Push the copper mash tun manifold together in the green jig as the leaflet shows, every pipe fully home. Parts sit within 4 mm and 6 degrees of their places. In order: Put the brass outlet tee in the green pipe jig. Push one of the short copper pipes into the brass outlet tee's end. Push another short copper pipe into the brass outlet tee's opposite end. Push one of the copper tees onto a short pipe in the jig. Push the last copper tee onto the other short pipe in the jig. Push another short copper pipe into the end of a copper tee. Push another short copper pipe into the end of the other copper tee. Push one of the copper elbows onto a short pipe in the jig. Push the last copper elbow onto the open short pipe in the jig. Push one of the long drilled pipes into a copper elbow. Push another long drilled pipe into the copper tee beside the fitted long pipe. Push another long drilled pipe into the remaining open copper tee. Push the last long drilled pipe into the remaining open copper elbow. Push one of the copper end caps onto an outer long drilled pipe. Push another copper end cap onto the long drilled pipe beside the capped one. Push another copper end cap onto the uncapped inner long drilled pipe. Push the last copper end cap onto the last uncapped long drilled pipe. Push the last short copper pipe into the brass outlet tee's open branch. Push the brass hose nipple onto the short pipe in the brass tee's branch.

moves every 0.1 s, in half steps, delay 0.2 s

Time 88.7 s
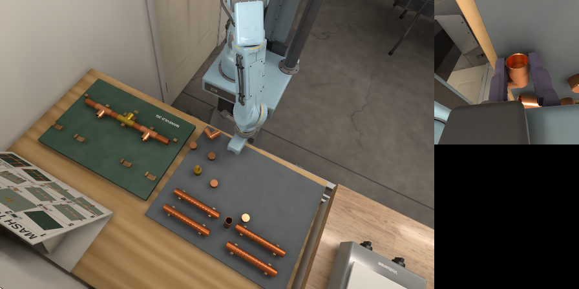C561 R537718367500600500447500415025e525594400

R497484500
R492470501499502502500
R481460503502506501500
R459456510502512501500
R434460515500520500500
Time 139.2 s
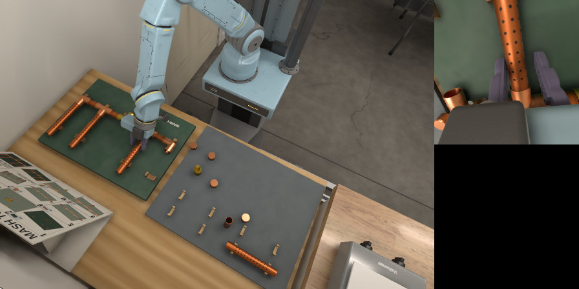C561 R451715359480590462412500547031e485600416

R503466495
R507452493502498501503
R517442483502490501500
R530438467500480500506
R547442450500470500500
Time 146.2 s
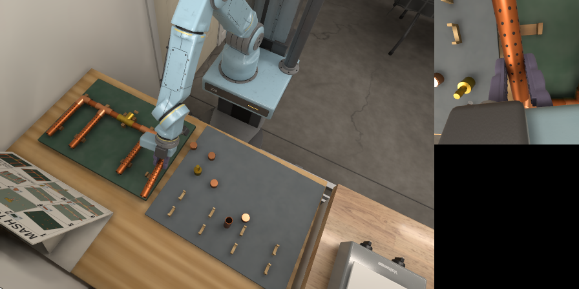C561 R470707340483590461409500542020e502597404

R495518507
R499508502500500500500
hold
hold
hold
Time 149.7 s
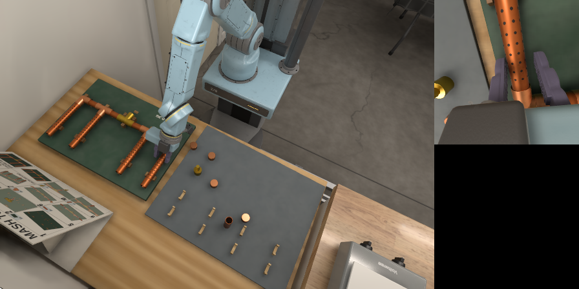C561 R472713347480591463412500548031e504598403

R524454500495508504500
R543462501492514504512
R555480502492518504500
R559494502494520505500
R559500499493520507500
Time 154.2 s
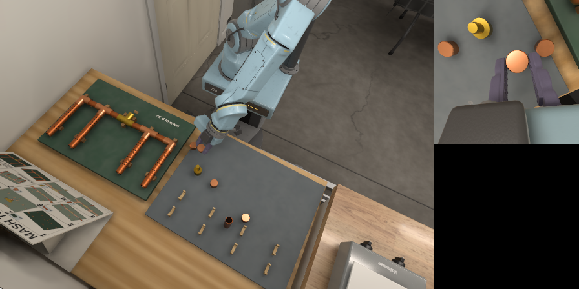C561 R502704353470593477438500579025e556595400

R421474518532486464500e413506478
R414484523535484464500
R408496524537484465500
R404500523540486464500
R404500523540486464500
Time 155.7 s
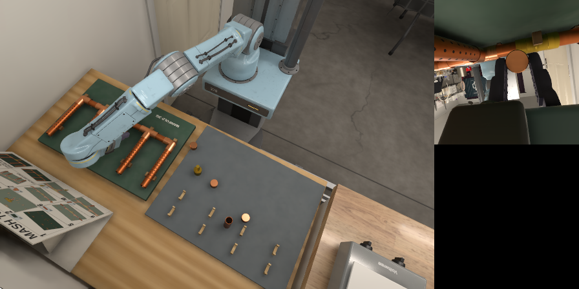C561 R437710369537566566413500549025e481648379

hold
hold
hold
R500506497
R499510494
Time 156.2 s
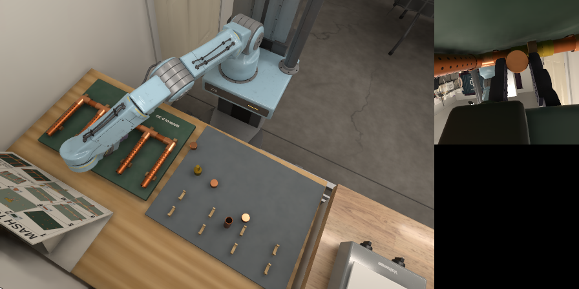C561 R437711369537564567412500548025e480650379

R500512493
R499512494500500500510
hold
R498502499
hold
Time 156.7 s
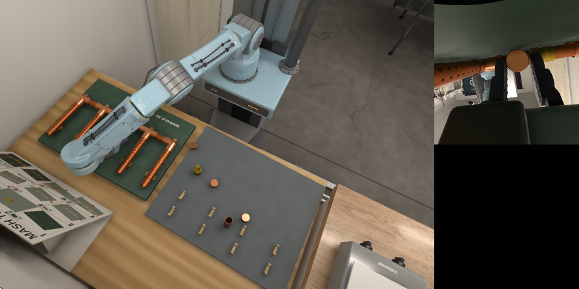C561 R437714368537564567412500548036e480653379

hold
R502500501495500504500
R503500500487500508500e519466497
R504498498476498513500e534450490
R502500497469498517500e547438492
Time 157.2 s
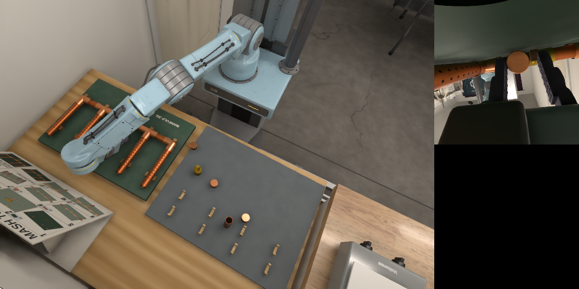C561 R437714368535568564412500548035e481650379

R501498498463500518500e548432497
R500500500461502521500
R498500499458500525500
R500500497456500525500
R500500497454498524500
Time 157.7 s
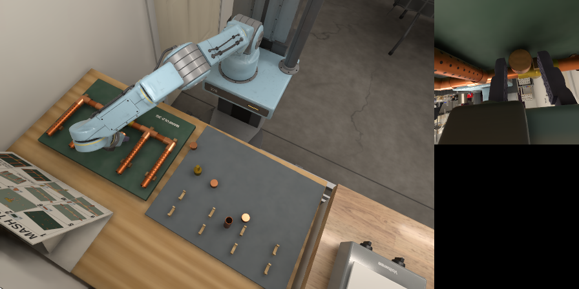C561 R437714368520591536412500548035e493631379

R500502497453498526500
R498500499452500527500e518432544
R497502498453500526500
R497502498454498524500
R498502496455498522500
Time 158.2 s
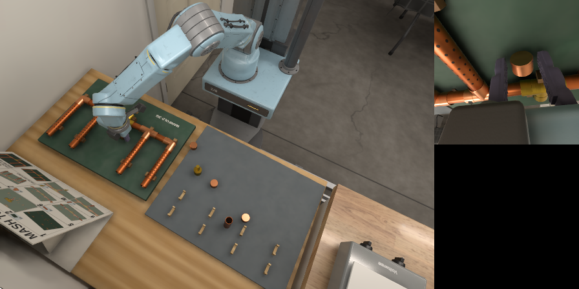C561 R437715367497600493412500548035e498612390

R498500499465500519500
R497500500475500514464
R498500499486500510500
R497498500
hold
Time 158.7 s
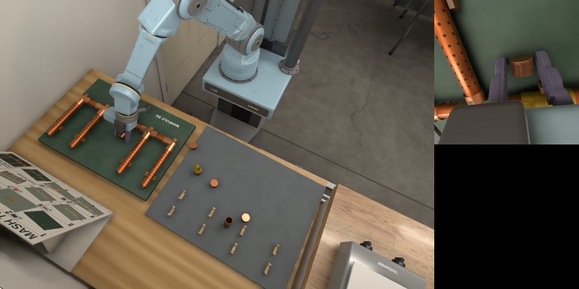C561 R436715367481592466412500548026e488603408

hold
hold
hold
hold
R496494499
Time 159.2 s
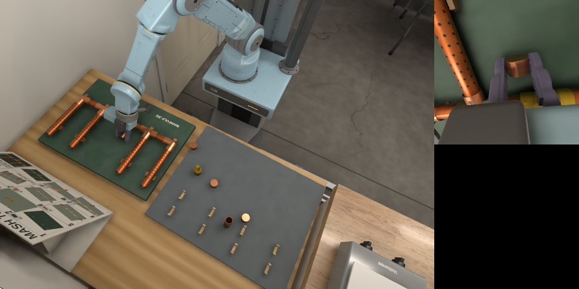C561 R436715367481592466412499548025e488603409

R491484499
R472468498
R452456496
R429452494
R407454494e481524485
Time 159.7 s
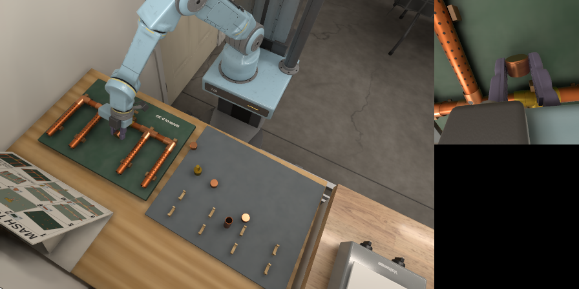C561 R430708366481592466412500548025e490602408

R390464494e461540483
R384476492
R384486492
R383492494
R390498494500500500500
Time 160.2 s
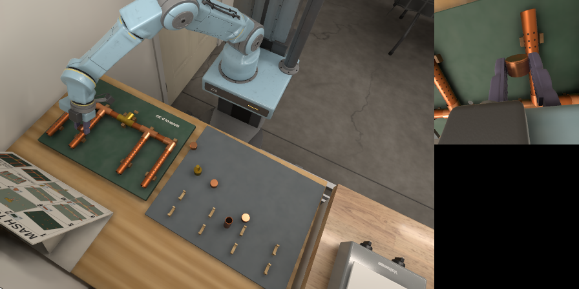C561 R402699364481592466412500548025e479614404

R402502493
R414510494
R430528495
R446540497
R471548499
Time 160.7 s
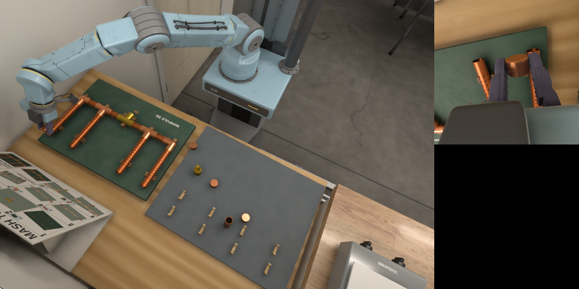C561 R376702363482592466412500547025e461637406

R490540500
R499526502
R500516503
hold
hold
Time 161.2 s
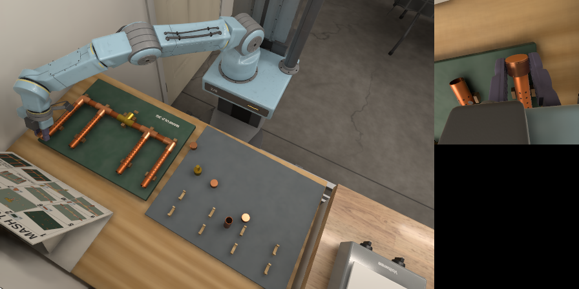C561 R372711363481592466412500547025e457645407

hold
R500502500
R500504500
R502506501
R502508501
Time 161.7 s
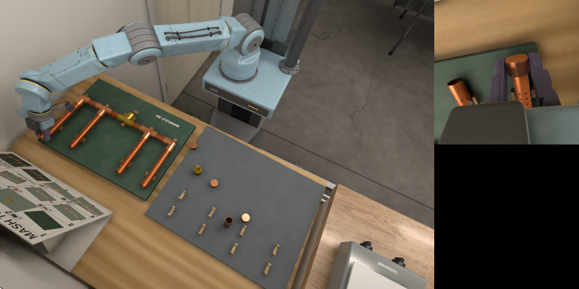C561 R372711363481592466412500547025e457645406

R502510501
R500512503
R502510504
R502508504
R504504505
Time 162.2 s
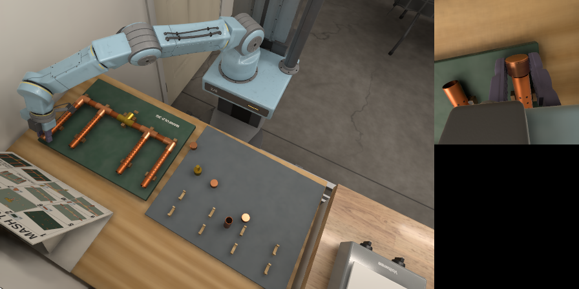C561 R373714364482592466412500547025e457645406

R504502508
R506502509
R506502509
R505502511
R505502511
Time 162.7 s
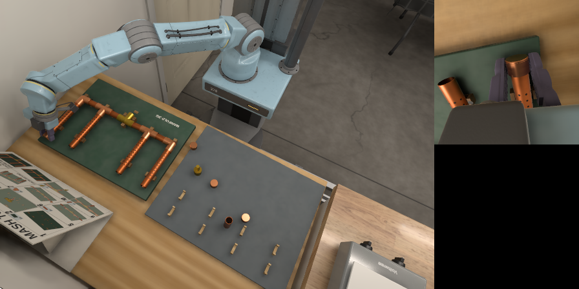C561 R374715366481592466412500547025e457643407

R503502509
R504502508
R504502508
R503502507
hold
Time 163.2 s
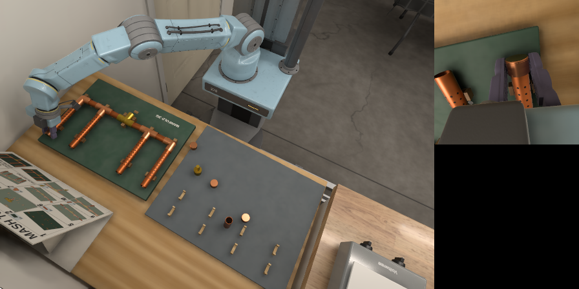C561 R375715368481592466412500547025e458640408

R500502503501502498500
hold
hold
R500500500500500500500
hold
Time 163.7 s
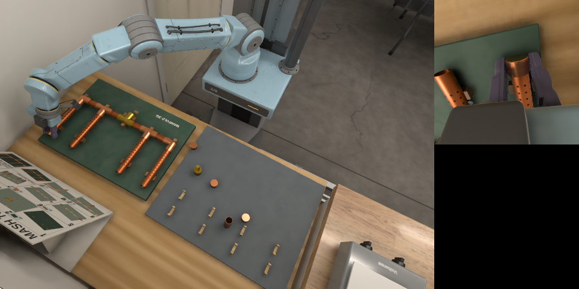C561 R375715368481592466412500548025e458640408

hold
hold
hold
hold
hold
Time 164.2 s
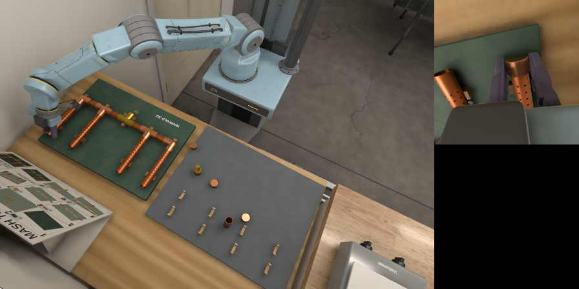C561 R375715368481592466412500548025e458640408

hold
R500500500500500500511
hold
hold
hold
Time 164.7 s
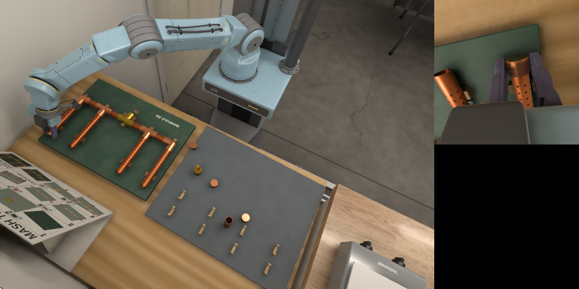C561 R375715368482592466412500548035e458640408

hold
hold
R500500500
R502500501
R503494500
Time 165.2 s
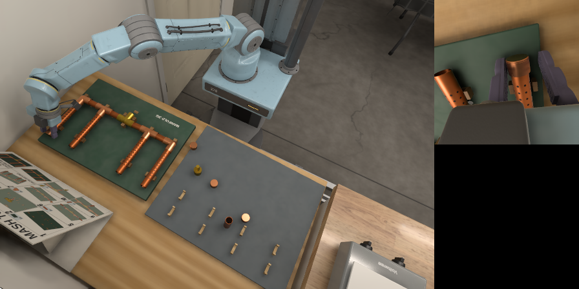C561 R375715368482592466412500548036e458640408

R502484497
R502470497
R507458497500502500500
R522450496497506500500
R542454495497512500505
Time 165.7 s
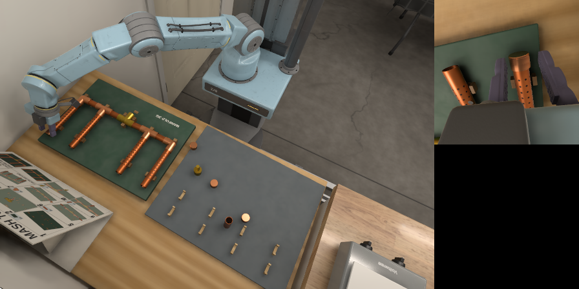C561 R376708368481592466413500548036e460636408

R565466491496520502500
R582478491495526504507
R599486491495530504500
R612492493494534505500e600424475
R616496491495536507500e602436473
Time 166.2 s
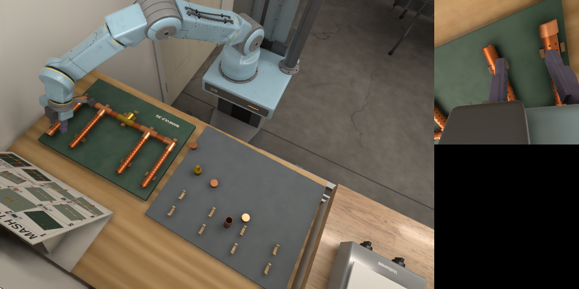C561 R395700366472590467424501565044e477615404

R619498490495536507500e604444477
R619498490495536507500
R613500491497536508500
R606498491497534508500
R595498493497530508500e598486475
